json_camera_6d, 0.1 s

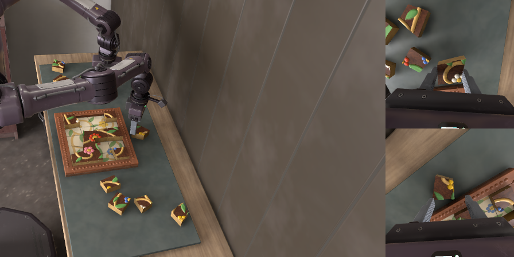R -216 -14 1704, -19 72 67, -16 65 -74, 67. L -352 -184 1817, -18 72 68, 98 4 21, 52. Base. Camera 1245, 18 -72 -67
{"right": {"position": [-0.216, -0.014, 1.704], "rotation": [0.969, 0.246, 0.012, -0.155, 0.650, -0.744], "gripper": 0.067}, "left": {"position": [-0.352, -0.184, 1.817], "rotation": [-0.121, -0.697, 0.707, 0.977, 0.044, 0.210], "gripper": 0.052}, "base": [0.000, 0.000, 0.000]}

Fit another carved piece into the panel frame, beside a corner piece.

{"right": {"position": [-0.197, -0.013, 1.718], "rotation": [0.945, 0.316, -0.083, -0.273, 0.622, -0.734], "gripper": 0.067}, "left": {"position": [-0.367, -0.157, 1.783], "rotation": [0.225, -0.634, 0.740, 0.957, 0.285, -0.047], "gripper": 0.042}, "base": [0.000, 0.000, 0.000]}
